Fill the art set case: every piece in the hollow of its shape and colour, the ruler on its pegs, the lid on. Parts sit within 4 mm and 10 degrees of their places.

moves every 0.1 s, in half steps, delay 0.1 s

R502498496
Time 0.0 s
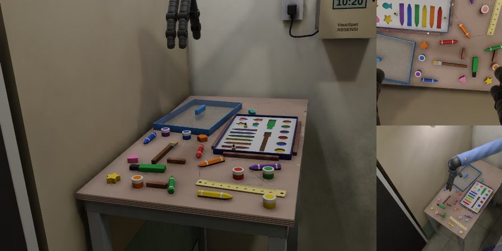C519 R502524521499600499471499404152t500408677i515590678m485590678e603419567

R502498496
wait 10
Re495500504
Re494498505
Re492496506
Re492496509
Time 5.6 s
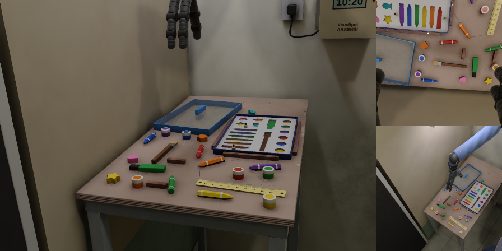C519 R502524520499600499471499404152t500408677i515590678m485590678e582386575

B494533500
R502492486 B492544500
B490553499
B489557500
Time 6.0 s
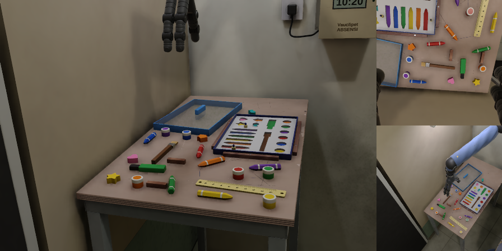C519 R500524500499600499471499404152t500408677i515590678m485590678e580386556

B490557500
B490555500
B491548500
B493537500
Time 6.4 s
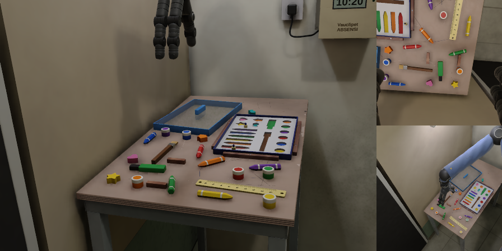C519 R497524476499600500471500404152t500408677i515590678m485590678e578387533

B496525500
B498511501
hold
hold
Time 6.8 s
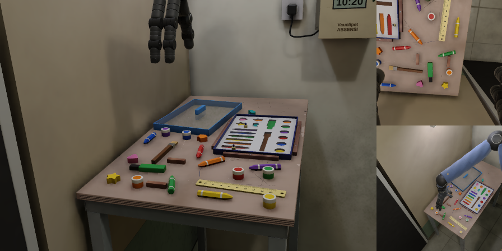C519 R496524470499600500471500404152t500408677i515590678m485590678e577387526

hold
hold
hold
hold
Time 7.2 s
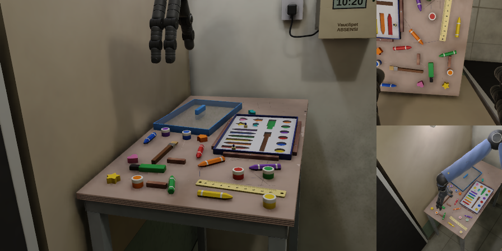C519 R497524470499600499471499404152t500408677i515590678m485590678e577386526

hold
hold
E499500
E484499
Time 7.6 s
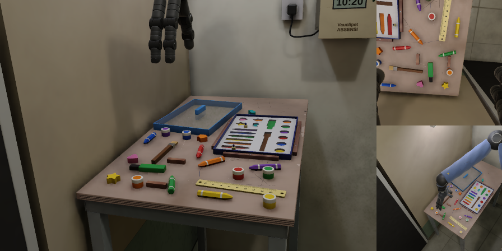C519 R497524470499600499471499404152t500408677i515590678m485590678e577386526

E457498
E432496
E423496
E437497
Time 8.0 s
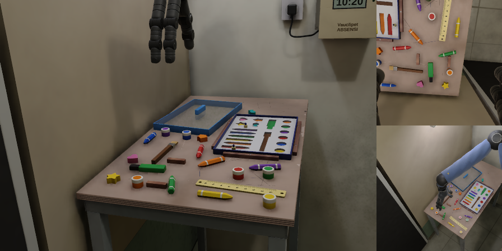C519 R497524470499600499471499404152t500408677i515590678m485590678e577386526

hold
hold
hold
hold
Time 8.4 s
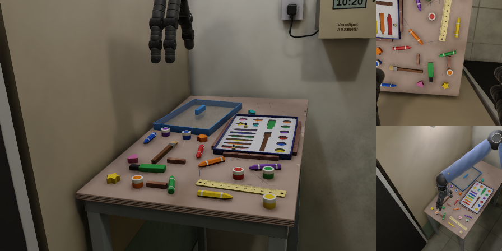C519 R497524470499600499471499404152t500408677i515590678m485590678e577386526

hold
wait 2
R502510497t500508500i500492500m500492500e495530513
R502526497t500512500i500488500m500488500e490558524
R502550497t500511500i500489500m500489500e486584531
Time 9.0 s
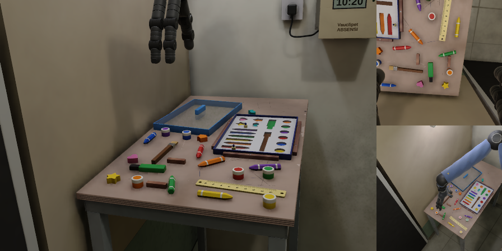C519 R497526470499600499471499404149t500413677i515585679m485585679e576392529

R500568496t500509499i500490499m500490499e481584524
R502578497t500507500i500489500m500489500
R503578495t500506500i500489500m500489500
R508580486t500506500i500489500m500489500
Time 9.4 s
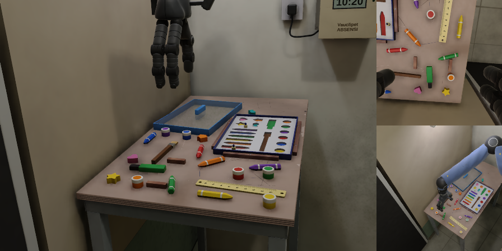C519 R497542470500600499471499404122t500425677i515570678m485570678e571407531

R513582478t500507500i500489500m500489500e475552495
R523580465t500507500i500489500m500489500e472550488
R531580451500502500500t500508500i500488500m500488500e470556487
R537580438t500509500i500489500m500489500e466560482
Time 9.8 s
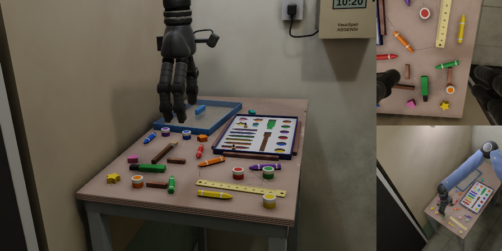C519 R500561465500600500471500404101t500434677i515557678m485557678e565418529

R540580433502502501500t500509500i500488495m500488495e464560478
R539576435502502501500t500509499i500488489m500488489e467560478
R536572440t500509500i500487483m500487483
R527560455499502502500t500509499i500489487m500489487e487576495
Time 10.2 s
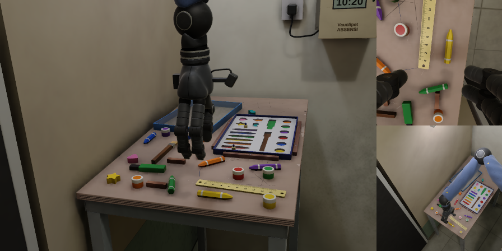C519 R508579451500600500469500405073t500445677i515540670m485540670e556431522

R519548472t500512491i500490493m500490493e500576507
R513538487t500512487i500490498m500490498
R503526495500500500500t500512484i500488499m500488499
R499516497t500511490i500495500m500495500
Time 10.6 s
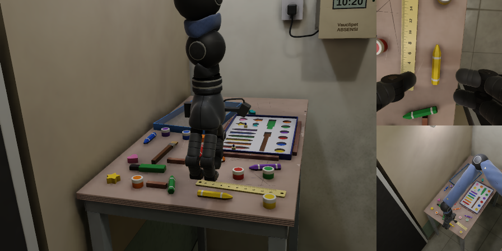C519 R511590446500600500468500405044t500460666i515527660m485527660e556443523

R502510497t500508495i500495500m500495500
Rt500506499
Rt500505500
Rt500506500
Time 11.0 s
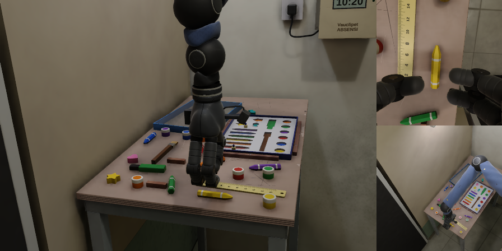C519 R511592446500600500468500405028t500470659i515521660m485521660e555444522

Rt500507500
hold
Rt500501499i500498499m500498499
R500496496t500501499i500497499m500497499
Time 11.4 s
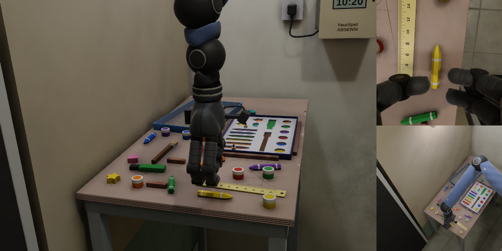C519 R512592446500600500468500405020t500477659i515520660m485520660e555444522

R501494494i500499500m500499500
Rt500503500i500499500m500499500
Rt500501501i500502501m500502501
hold
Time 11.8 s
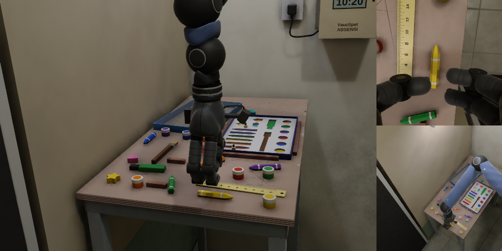C519 R511591445500600500468500405017t500478658i515518660m485518660e555444522

hold
R501504498
R503510499
R503518502
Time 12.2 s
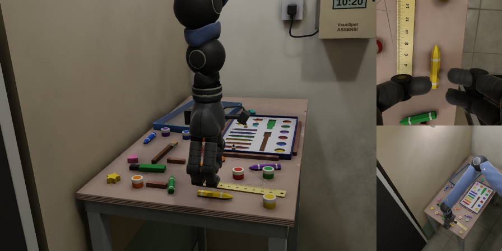C519 R512593445500600500468500405018t500479659i515520660m485520660e555445522

R502522504
R502518504
R503514502
R503518499
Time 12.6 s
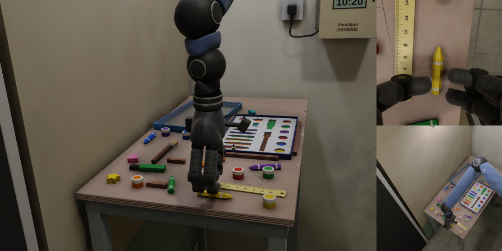C519 R512597447500600500468500405018t500479659i515520660m485520660e556448522

R502524497e503532502
R502526497e509542508
R501522498t500505500i500496500m500496500e511542509
R501512498i500495500m500495500e509528508
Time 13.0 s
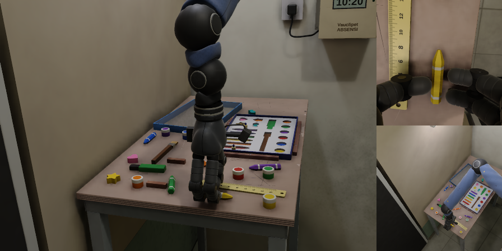C519 R512603447500600500468500405017t500480659i515519660m485519660e557455523

Rt500505500i500495500m500495500e503512502
R501498498t500504500i500495500m500495500
Rt500499499i500499499m500499499
Rt500500499i500499499m500499499
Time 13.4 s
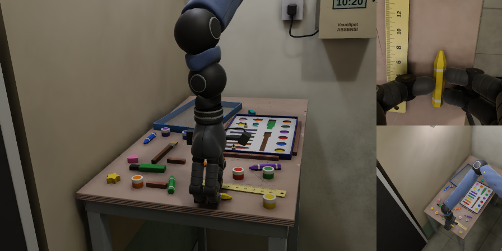C519 R512604447500600500468500405009t500483659i515515660m485515660e557457523

Rt500502498i500498498m500498498
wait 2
R506492513
R512484530i500498500
R518474555t500502499m500498500
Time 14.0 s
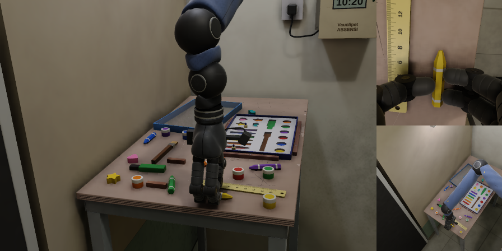C519 R513603449500600500468500405007t500484658i515514659m485514659e560455526

R526464578t500503499i500498500e557468560
R532456598i500497499m500497499e571458568
R535454609t500504498e584458574
R535464614t500505498i500496499m500496499e590468572
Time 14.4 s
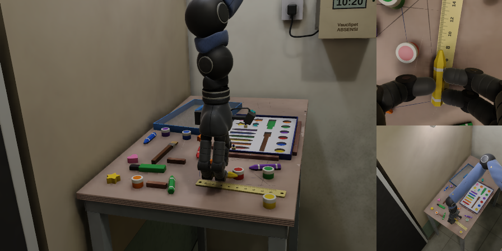C519 R518595468500600500468500405007t500484658i515514660m485514660e575447541

R536480615e589482565
R535492614501498498500i500496498e584492555
R533498616m500496498
R536512615
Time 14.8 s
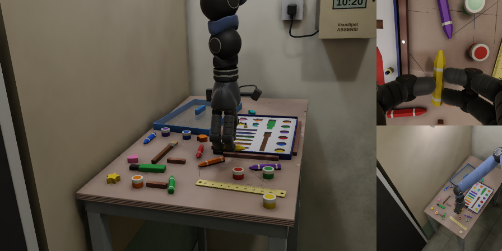C519 R526592495500600500469500405006t500484659i515513660m485513660e595443554

R536524612500500500500
R533524601
R527520584e578550530
R520512561e562548521
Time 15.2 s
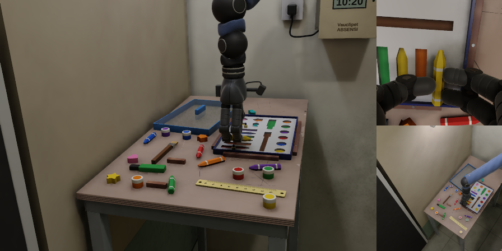C519 R533597519500600499469499405006t500484659i515513660m485513660e613449562

R515508541
R504500516
R504502500
hold
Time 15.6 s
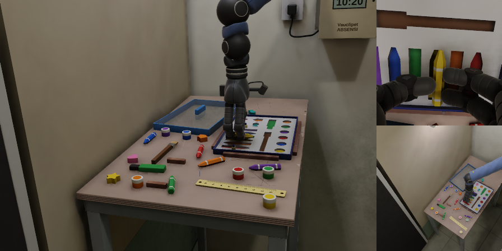C519 R536599527500600500469500405006t500484659i515513660m485513660e618452564

hold
R501500503
R500500504
R500500504
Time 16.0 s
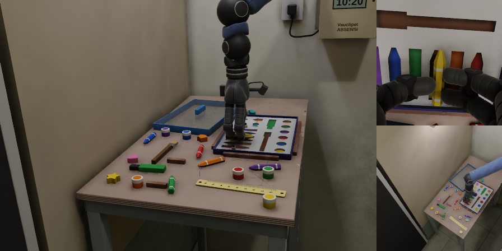C519 R536599528500600500469500405006t500484659i515513660m485513660e618452564

R501502503
R500504500
R501506498
R501506498
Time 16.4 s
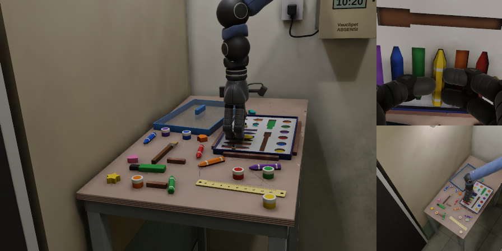C519 R535601528500600500469500405006t500484659i515513660m485513660e617453563

R501506498
hold
R502500497
hold
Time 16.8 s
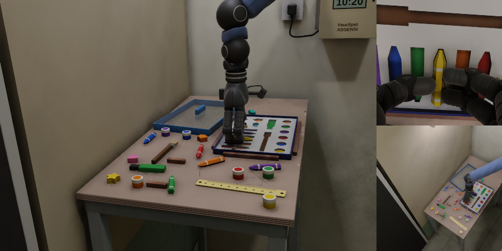C519 R535602528500600500469500405006t500484659i515513660m485513660e617453563

hold
R501498498t500504498i500497499m500497499
R501496498t500501500i500499500m500499500
Rt500499500i500501500m500501500
R502496497t500498500i500502500m500502500
Rt500496500i500504500m500504500
